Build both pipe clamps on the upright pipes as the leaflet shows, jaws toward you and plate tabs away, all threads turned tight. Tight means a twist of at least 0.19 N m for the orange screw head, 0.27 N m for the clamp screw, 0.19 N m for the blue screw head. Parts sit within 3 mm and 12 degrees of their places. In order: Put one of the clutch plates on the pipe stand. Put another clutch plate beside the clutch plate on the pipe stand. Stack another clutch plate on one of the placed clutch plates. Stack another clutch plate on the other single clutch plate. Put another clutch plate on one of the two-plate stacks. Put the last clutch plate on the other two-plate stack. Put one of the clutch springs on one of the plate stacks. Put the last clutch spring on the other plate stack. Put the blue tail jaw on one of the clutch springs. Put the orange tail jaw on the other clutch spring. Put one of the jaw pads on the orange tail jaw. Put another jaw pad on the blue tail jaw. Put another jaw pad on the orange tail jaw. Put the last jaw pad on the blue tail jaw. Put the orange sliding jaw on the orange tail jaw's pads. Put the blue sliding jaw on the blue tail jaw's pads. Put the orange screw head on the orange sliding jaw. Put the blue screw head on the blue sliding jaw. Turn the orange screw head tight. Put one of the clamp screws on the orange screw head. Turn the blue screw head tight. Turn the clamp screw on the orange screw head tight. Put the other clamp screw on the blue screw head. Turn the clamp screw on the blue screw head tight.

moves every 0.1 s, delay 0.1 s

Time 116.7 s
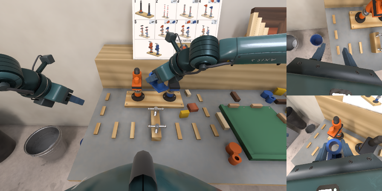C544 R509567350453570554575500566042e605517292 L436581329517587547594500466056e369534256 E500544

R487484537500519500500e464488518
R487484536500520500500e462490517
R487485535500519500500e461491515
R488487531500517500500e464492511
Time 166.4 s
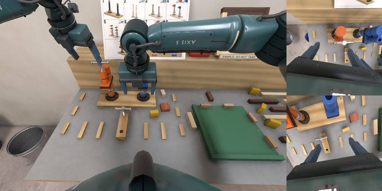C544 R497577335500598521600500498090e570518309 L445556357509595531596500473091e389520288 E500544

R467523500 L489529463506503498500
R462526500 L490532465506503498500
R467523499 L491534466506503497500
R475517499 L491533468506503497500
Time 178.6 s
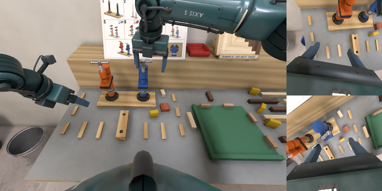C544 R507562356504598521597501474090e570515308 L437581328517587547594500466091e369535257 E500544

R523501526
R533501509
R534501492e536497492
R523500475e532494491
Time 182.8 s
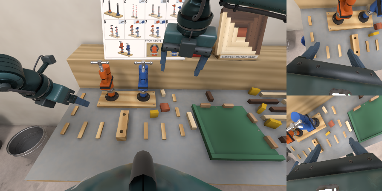C544 R529551331504598521597502474091e597509296 L437581328517587547594500466091e369535257 E500544

done
